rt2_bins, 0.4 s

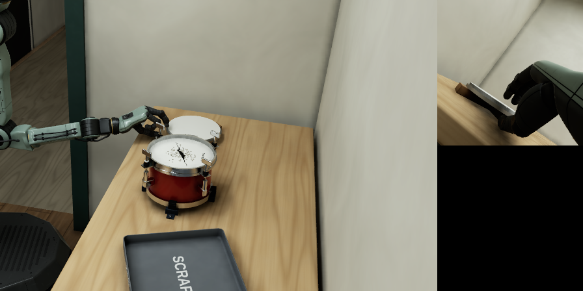R 648 15 841, 83 15 -54, 53 9 84, 34, tips 20 30 149, 31 83 150, 8 83 150, -14 48 80. Base. Camera 615 -1889 1848, 12 86 -49, 99 -8 9

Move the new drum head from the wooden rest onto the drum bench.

0 157 134 125 128 125 128 179 127 127 128 128 128 128 128 128 128 128 128 128 128 128 128
